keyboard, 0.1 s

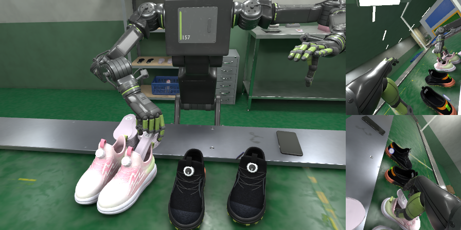R -86 394 622, -7 99 -10, 85 1 -52, 37, tips 15 11 124, 15 82 125, 6 43 74, -10 40 66, -21 39 60. L 354 218 636, -50 77 -39, 62 63 46, 96, tips 15 36 106, 21 -130 107, 4 -130 108, -13 -131 104, -31 -124 84. Camera 513, -1 46 89, 100 3 0

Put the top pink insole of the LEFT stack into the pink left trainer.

R> x17 thumb 0 3 0 index 0 -4 0
